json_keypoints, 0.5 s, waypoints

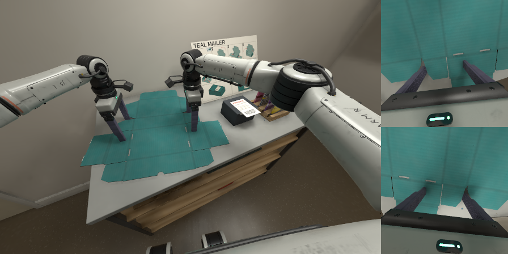R 586 -95 13, -2 1 -100, 100 1 -2, 118. L 584 205 13, -2 0 -100, -100 -1 2, 118. Base. Head -10 46. Camera 147 -14 421, 69 -12 -72, -17 -98 0
{"right": {"points": [588.3, -96.2, 133.4, 517.0, -95.8, 14.8, 654.7, -95.1, 12.0]}, "left": {"points": [586.8, 206.0, 133.4, 515.5, 204.9, 14.8, 653.2, 206.0, 12.0]}, "base": [0.0, 0.0, 0.000], "head": [-0.175, 0.801]}

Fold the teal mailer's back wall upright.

{"right": {"points": [566.3, -96.8, 127.6, 513.8, -96.9, 0.7, 646.4, -96.2, 16.1]}, "left": {"points": [564.8, 205.4, 128.1, 512.2, 205.2, 1.0, 645.7, 206.2, 16.9]}, "base": [0.1, 0.0, 0.000], "head": [-0.172, 0.801]}
